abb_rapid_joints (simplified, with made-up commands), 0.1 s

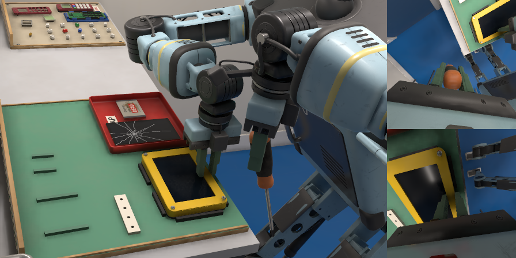R joints 105 17 -86 124 -100 97 16, 324 -20 48, -2 0 -100, -100 -2 2, 18. L joints 150 54 -94 128 119 -96 34, 361 219 249, -1 0 -100, -64 -77 1, 29. Torso joints 388. Base. Camera 758 813 708, -36 -78 -52, -93 35 13
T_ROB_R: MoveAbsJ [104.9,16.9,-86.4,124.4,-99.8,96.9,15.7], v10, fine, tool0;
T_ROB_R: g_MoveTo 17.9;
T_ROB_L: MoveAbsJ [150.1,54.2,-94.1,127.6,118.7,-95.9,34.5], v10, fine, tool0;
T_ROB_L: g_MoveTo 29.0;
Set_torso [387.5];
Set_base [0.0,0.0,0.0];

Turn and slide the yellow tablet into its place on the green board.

T_ROB_R: MoveAbsJ [104.5,17.1,-86.6,124.4,-100.6,96.6,15.6], v20, fine, tool0;
T_ROB_R: g_MoveTo 0.0;
T_ROB_L: MoveAbsJ [150.1,54.2,-94.1,127.5,118.8,-95.9,34.5], v10, fine, tool0;
T_ROB_L: g_MoveTo 0.1;
Set_base [-0.1,0.0,0.0];
